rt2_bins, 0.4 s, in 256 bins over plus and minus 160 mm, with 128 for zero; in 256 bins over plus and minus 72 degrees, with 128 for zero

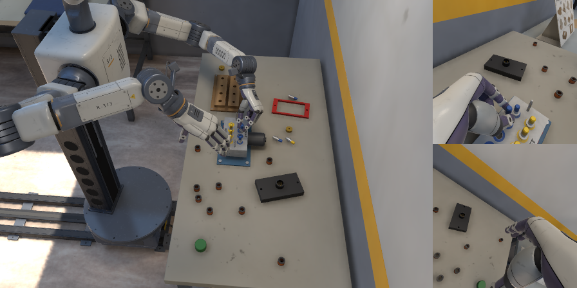R 488 -320 371, 0 0 -100, 100 0 0, 96, tips 15 -12 123, 21 106 124, 4 106 125, -13 107 122, -28 104 102. L 566 -10 109, -32 -54 -78, -87 49 2, 0, tips 15 -37 125, 16 -59 126, 7 -44 66, -10 -41 59, -22 -40 53. Base. Camera 628 -946 1144, -11 63 -77, 99 17 0

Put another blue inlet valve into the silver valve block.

0 128 128 128 128 128 128 0 128 128 128 128 128 128 128 128 128 128 128 128 128 128 128 128 127 121 124 128 127 255 128 128 128 128 128 128 128 128 128 128 128 128 128 128 128 128 128 128
